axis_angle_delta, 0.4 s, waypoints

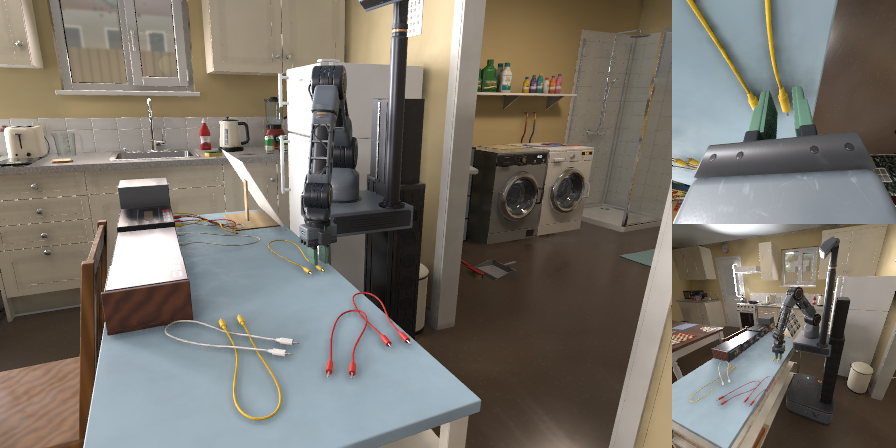R 261 313 30, 0 0 -100, -99 -15 0, 22. Base. Camera 658 1391 472, -37 -89 -28, -92 38 1

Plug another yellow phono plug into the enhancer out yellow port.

position: 0.0 0.0 -1.9; rotation: 0.31 -0.46 -0.83 0.1
base: 0.0 0.0 0.0
